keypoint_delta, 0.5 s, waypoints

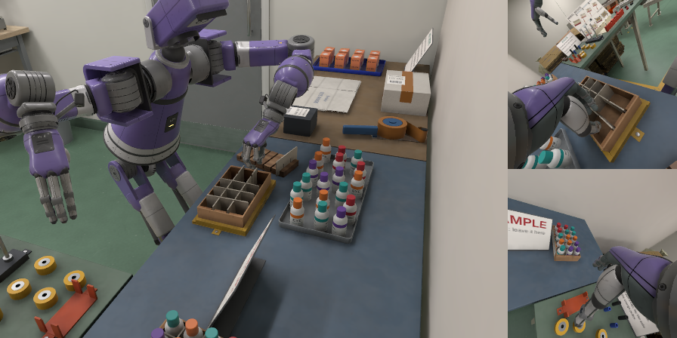R -379 467 647, 0 100 0, 40 0 -92, 96, tips 15 -12 123, 21 106 124, 4 106 125, -13 107 122. L -8 640 1057, -1 100 -6, 71 5 70, 22, tips 15 -28 124, 23 -65 125, 7 -65 125, -10 -41 66. Base. Camera 741, -1 53 85, 100 2 0

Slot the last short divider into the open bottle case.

R500500500 L538496534508500486485501529i500501500m500500500r500500500 B500500500
